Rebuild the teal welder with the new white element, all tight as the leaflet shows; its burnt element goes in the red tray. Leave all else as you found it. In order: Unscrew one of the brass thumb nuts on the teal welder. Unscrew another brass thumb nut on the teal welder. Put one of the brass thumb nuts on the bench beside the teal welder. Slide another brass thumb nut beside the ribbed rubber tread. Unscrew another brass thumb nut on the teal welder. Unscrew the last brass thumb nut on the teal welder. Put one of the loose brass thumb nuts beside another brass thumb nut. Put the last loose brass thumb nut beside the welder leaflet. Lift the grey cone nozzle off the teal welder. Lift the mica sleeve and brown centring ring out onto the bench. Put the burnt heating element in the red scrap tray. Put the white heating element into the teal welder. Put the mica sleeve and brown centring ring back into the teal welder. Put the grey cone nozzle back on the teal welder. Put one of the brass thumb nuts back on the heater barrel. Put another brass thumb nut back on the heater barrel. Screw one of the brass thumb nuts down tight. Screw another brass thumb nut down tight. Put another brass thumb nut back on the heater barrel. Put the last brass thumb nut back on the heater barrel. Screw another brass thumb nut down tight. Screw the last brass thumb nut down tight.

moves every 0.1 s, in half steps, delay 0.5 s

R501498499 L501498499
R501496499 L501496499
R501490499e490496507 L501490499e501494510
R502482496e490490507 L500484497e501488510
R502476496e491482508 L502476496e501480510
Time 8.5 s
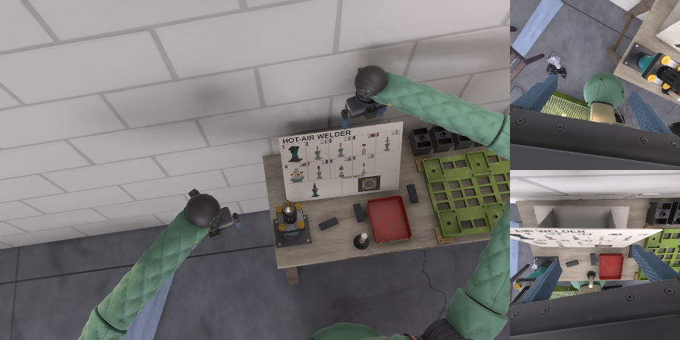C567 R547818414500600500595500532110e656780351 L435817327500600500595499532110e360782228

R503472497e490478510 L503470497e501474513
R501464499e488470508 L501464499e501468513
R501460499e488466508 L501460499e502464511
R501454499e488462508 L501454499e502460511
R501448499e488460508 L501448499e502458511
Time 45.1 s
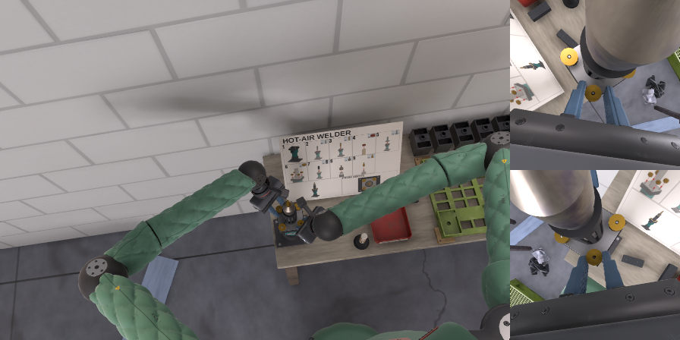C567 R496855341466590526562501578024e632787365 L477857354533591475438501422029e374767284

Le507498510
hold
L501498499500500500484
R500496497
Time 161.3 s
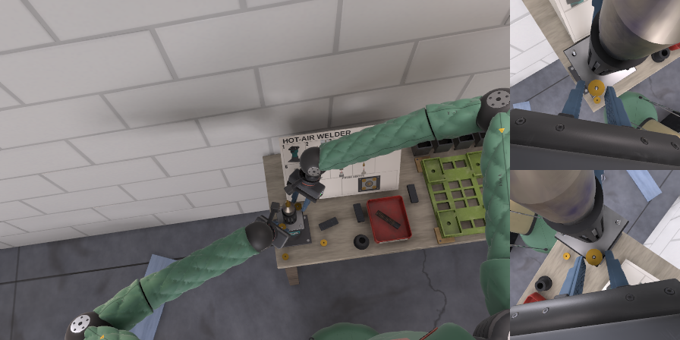C567 R494857358478591465416500554032e620752377 L479858339523591535584500446032e363785252

R501498499501500501500
R501498499501508501500 L501496499501506501500
R500498497501536501500e517500498 L500498500501534501500
R501498499501564501500 L499498499501566501500
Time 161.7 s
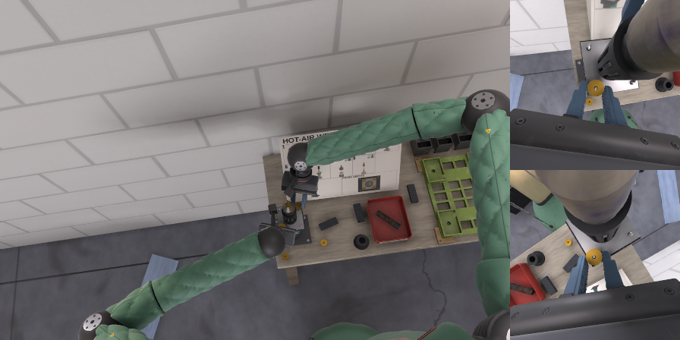C567 R494858358491591459403501523023e613753378 L479858339510591541597499477024e366792253

R501498499500580500500e541494494 L500498497501580501500
R501496499500584500500 L499496499501580501500
R501496499500576500500e524486497 L500496500501576501500
R501496499500570500500 L500496500501572501500
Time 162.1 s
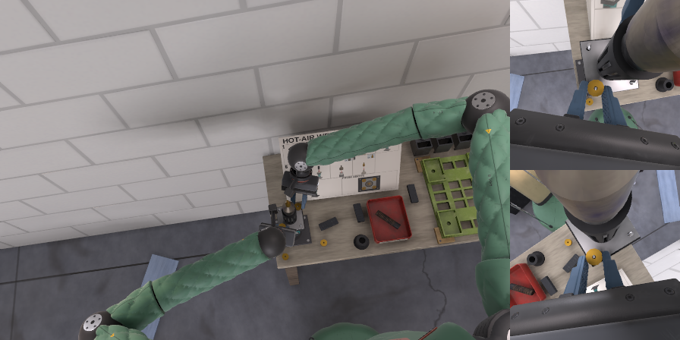C567 R494858358490591459403501524023e614753378 L479858339511591541597499476023e366792253

R500496500497546500500 L500496500501548501500
R500494500497522500500
hold
hold
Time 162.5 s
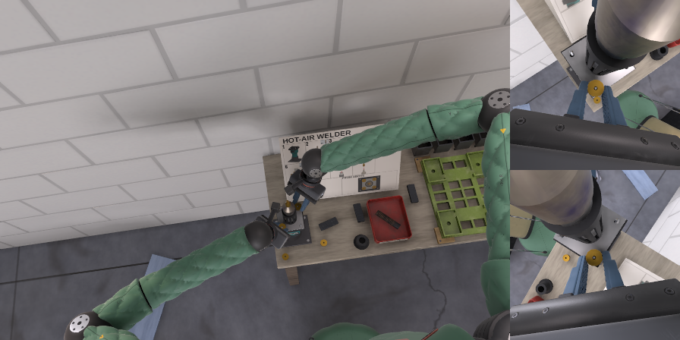C567 R494858357471591470428500569024e622750376 L479858339530591531573499432024e361781253

R501494501501502501510 L499496499501502501510
R501494501501502501508 L499496499501500501509
hold
R503496497500500500500
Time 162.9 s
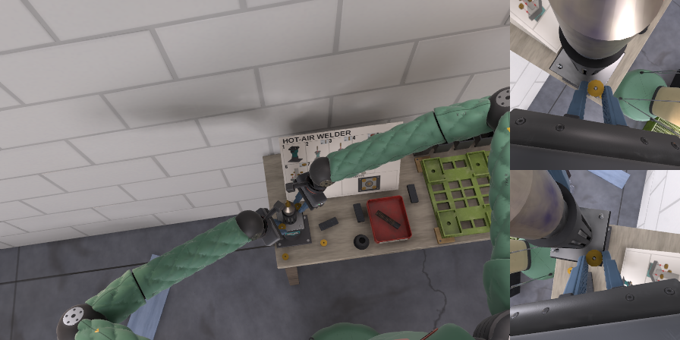C567 R494858357463591480454500589024e625748376 L479858339538591519545499411023e361775256

R503496497 L503496497
R511484506 L498484489
R524472514e517484498 L490476477
R551482507500506500500 L483506461500502500500e487492474
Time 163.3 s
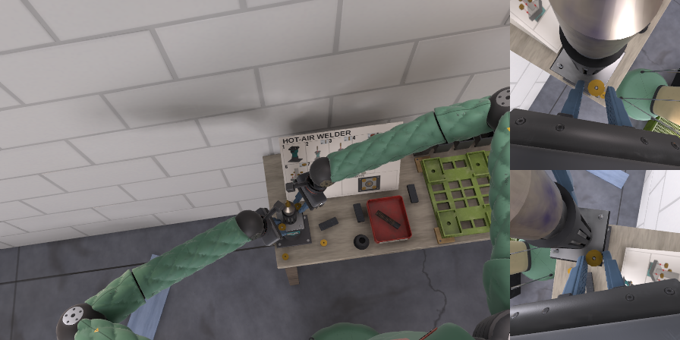C567 R494858358463591481455500589034e626748376 L478858340538591519545500411033e361775256

R578502496500514500503 L479546445500504500503
R584536479500528500500 L482576440500510500500
R572564466500542500500 L489588444500518500500
R553582457500552500500 L499594455500526500500
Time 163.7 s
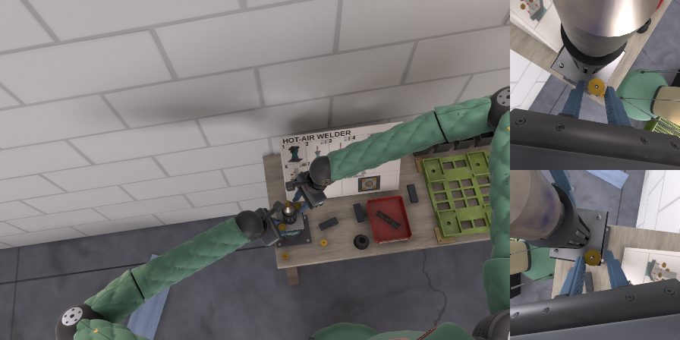C567 R494856358463591481455500589032e627748376 L478857339538591519545500411032e360774256

R534586455500556500500 L510596469500530500500e519532526
R522588450500558500500e520618468 L522596488500530500500e529536549
R513586452500556500500e508616468 L529586511501526501500
R506586451500550500500e499620463 L526572514501520501500
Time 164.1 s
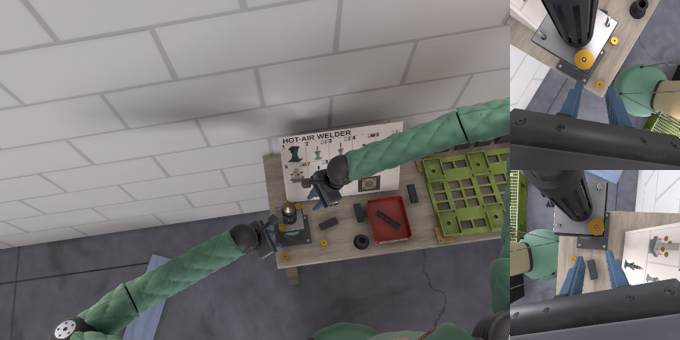C567 R507857358461591485465500594035e640746372 L473865329538591518542500409035e357775247

R502588449501546501500e492622459 L517558506500514500500
R497572456503534500500 L506532500
R496558463501520499500
R495532480500508500500 L500498497
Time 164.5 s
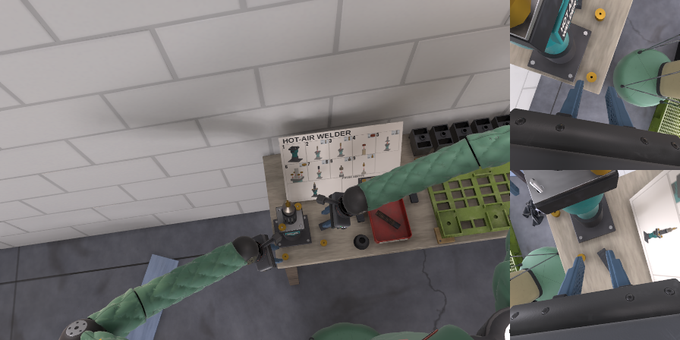C567 R516876348458591501504500600035e649767365 L475885322542590509523500403035e360782250

R499514493
hold
hold
L501498499
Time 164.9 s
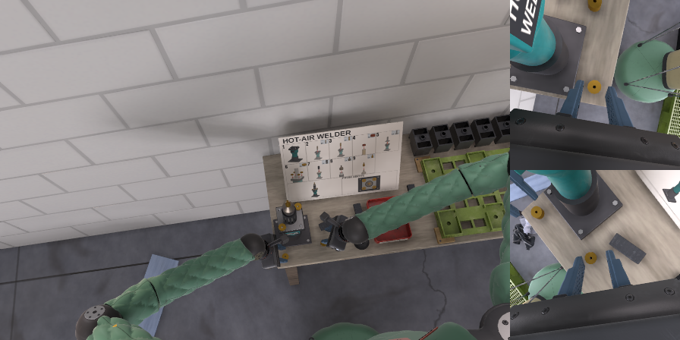C567 R516894339461591515536500593035e648791357 L478898325542590505512500401035e366788257

hold
R500496497
L500498497
R499498499
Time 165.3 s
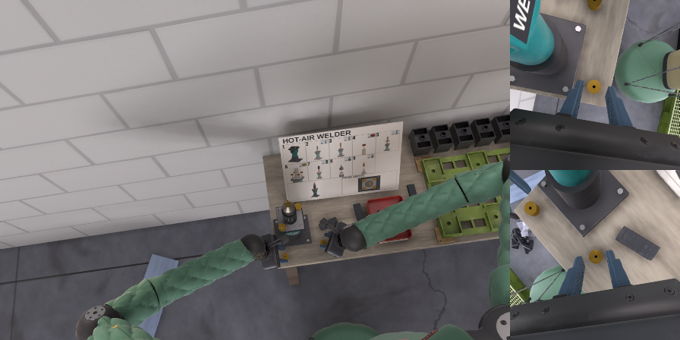C567 R515898337462591516539500592035e647796355 L478898325542590505512500401035e366788257

hold
hold
R503510497 L501508499
R504520496503500500500 L503518497501502501500
R504524496 L503522497
